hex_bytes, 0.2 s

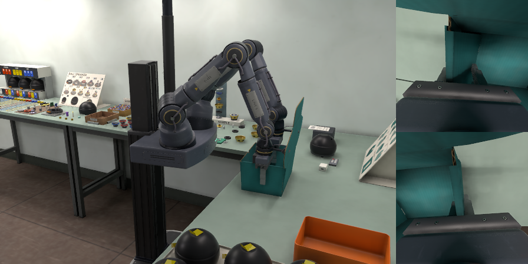R 265 637 1331, 1 100 -1, -39 0 -92, 9. L 360 628 1558, 3 100 8, -38 8 -92, 47. Base. Camera 1475, 0 30 95, 100 1 0

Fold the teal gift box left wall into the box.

80380E804800800800F0A80678B80C879812811AA28007FE7FC
